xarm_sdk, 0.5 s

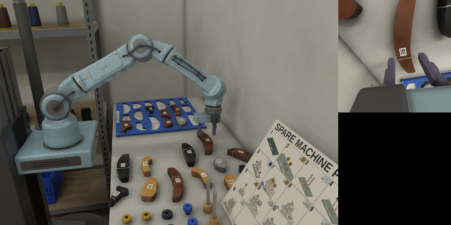R 682 -106 836, 0 0 -100, -100 5 0, 47. Base. Camera 350 -1164 1367, 13 92 -37, 99 -15 -3
arm.set_servo_cartesian([681.7, -106.2, 836.0, 179.9, 0.0, -92.9])
arm.set_gripper_position(555)
base.move(0.0, 0.0, 0.0)

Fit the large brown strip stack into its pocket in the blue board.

arm.set_servo_cartesian([681.9, -107.1, 825.3, 180.0, -0.1, -92.9])
base.move(0.0, -0.1, 0.0)
